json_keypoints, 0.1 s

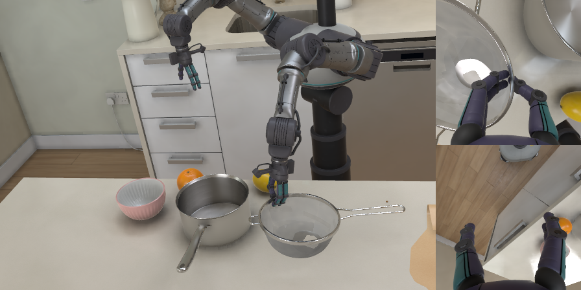R 386 -146 218, 0 0 -100, 0 100 0, 83, tips 0 -50 96, 8 49 97, -8 49 97. L 444 334 78, 26 5 -97, -8 -99 -7, 0, tips 0 5 95, 8 -5 96, -8 -5 96. Camera 990 1201 851, -38 -78 -50, -84 51 -15
{"right": {"points": [386.0, -146.3, 337.7, 386.1, -197.9, 217.7, 386.0, -94.7, 217.7], "thumb": [0.0, -49.8, 96.1], "index": [7.6, 49.0, 96.9], "middle": [-7.6, 49.0, 96.9]}, "left": {"points": [412.7, 328.3, 193.8, 442.7, 324.3, 77.3, 444.3, 344.2, 78.7], "thumb": [0.0, 5.3, 95.5], "index": [7.6, -4.8, 96.4], "middle": [-7.6, -4.7, 96.5]}}

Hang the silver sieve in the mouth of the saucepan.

{"right": {"points": [385.9, -146.2, 337.7, 386.1, -197.8, 217.7, 386.0, -94.6, 217.7]}, "left": {"points": [425.9, 320.2, 193.4, 456.2, 319.9, 76.9, 455.3, 339.9, 78.3], "thumb": [0.0, -5.4, 89.9], "index": [7.6, 4.3, 92.6], "middle": [-7.6, 2.9, 93.1]}}
